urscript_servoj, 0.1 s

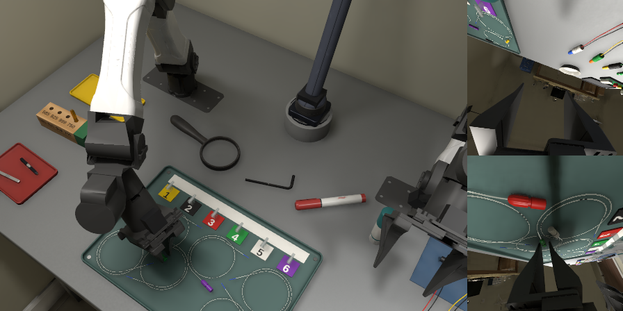R joints 27 25 102 30 60 -49, 419 -59 17, 8 59 -80, -99 14 0, 15. L joints -5 -60 150 32 85 7, 279 297 128, 85 -2 -53, -7 99 -15, 75. Camera 630 250 764, -49 -35 -80, -57 82 -1
servoj([0.4633, 0.4291, 1.7796, 0.5309, 1.0535, -0.8543]) # right
rq_move(204) # right
servoj([-0.0805, -1.0484, 2.6263, 0.5590, 1.4792, 0.1217]) # left
rq_move(0) # left

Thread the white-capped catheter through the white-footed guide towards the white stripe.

servoj([0.4624, 0.4294, 1.7812, 0.5250, 1.0522, -0.8524]) # right
rq_move(215) # right
